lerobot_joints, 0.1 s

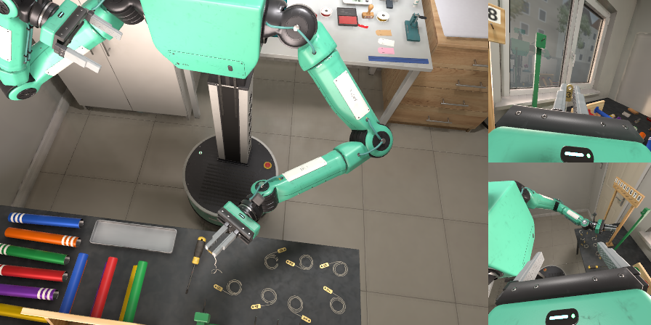R joints 58 46 -3 136 -57 89 -5, 336 -169 762, 5 85 -53, 99 2 13, 110. L joints 36 47 -58 109 -61 -25 -68, 668 148 480, 86 -48 18, -48 -88 -1, 14. Torso joints 885. Camera 852 269 1343, -45 -10 -89, -21 98 0
{"right_j1.pos": 58.4, "right_j2.pos": 46.2, "right_j3.pos": -3.2, "right_j4.pos": 135.9, "right_j5.pos": -57.4, "right_j6.pos": 88.8, "right_j7.pos": -4.9, "right_grip.pos": 100, "left_j1.pos": 35.6, "left_j2.pos": 46.7, "left_j3.pos": -58.1, "left_j4.pos": 109.2, "left_j5.pos": -61.4, "left_j6.pos": -25.3, "left_j7.pos": -67.6, "left_grip.pos": 12, "t1.pos": 884.6}

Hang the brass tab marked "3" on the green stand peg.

{"right_j1.pos": 58.3, "right_j2.pos": 46.2, "right_j3.pos": -3.2, "right_j4.pos": 135.9, "right_j5.pos": -57.4, "right_j6.pos": 88.8, "right_j7.pos": -4.9, "right_grip.pos": 100, "left_j1.pos": 39.9, "left_j2.pos": 44.7, "left_j3.pos": -61.1, "left_j4.pos": 111.1, "left_j5.pos": -48.6, "left_j6.pos": -37.8, "left_j7.pos": -80.9, "left_grip.pos": 9, "t1.pos": 884.5}
